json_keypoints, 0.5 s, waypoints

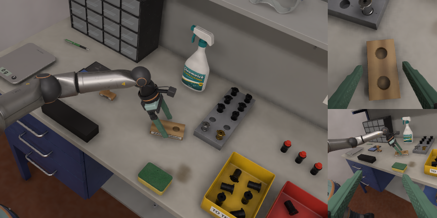R 406 -107 278, 4 96 -28, 94 -13 -31, 80. L 585 450 32, 45 -17 -87, -34 -94 1, 80. Camera 342 -280 917, 20 66 -72, 98 -18 11
{"right": {"points": [401.0, -222.4, 311.6, 358.8, -100.8, 293.5, 452.8, -114.0, 262.0]}, "left": {"points": [530.7, 470.6, 136.8, 567.9, 402.9, 32.3, 602.2, 496.6, 31.4]}}

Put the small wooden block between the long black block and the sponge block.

{"right": {"points": [401.1, -222.5, 311.6, 358.9, -100.9, 293.5, 452.9, -114.1, 262.1]}, "left": {"points": [533.1, 470.0, 127.2, 575.9, 417.5, 22.5, 599.1, 481.2, 22.0]}}
